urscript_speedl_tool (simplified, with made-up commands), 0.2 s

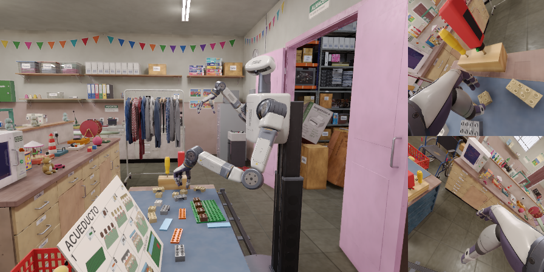R 19 70 1882, 0 100 0, -100 0 -7, 96, tips 15 -12 123, 21 106 124, 4 106 125, -13 107 122, -28 104 102. L -114 457 1343, 0 100 0, 74 0 -68, 43, tips 15 -18 124, 24 -75 125, 6 -76 125, -10 -40 66, -21 -39 59. Base. Camera 522, 0 13 99, 100 0 0

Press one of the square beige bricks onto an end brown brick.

right: speedl(in_tool([0.000, 0.000, 0.000, 0.00, 0.00, 0.00]), a=5)
right: rq_move(0)
right: set_thumb([0.000, 0.000, 0.000])
right: set_index([0.000, 0.000, 0.000])
right: set_middle([0.000, 0.000, 0.000])
right: set_ring([0.000, 0.000, 0.000])
right: set_little([0.000, 0.000, 0.000])
left: speedl(in_tool([-0.005, 0.002, 0.039, 0.00, 0.00, 0.00]), a=5)
left: rq_move(141)
left: set_thumb([0.000, 0.000, 0.000])
left: set_index([0.000, 0.000, 0.000])
left: set_middle([0.000, 0.000, 0.000])
left: set_ring([0.000, 0.000, 0.000])
left: set_little([0.000, 0.000, 0.000])
set_base([0.000, 0.000, 0.00])
